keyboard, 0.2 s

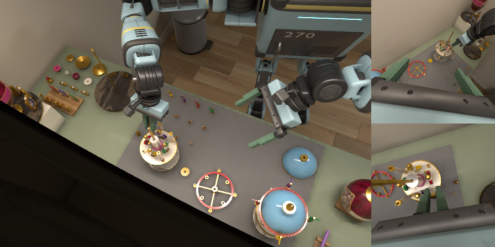R -201 866 386, -17 94 -31, -89 -1 46, 14. L 94 684 304, -75 64 -16, -20 0 98, 110. Base. Camera 1051, -9 91 41, 100 9 0

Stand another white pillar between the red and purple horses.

R> d1 w3 k2 j1
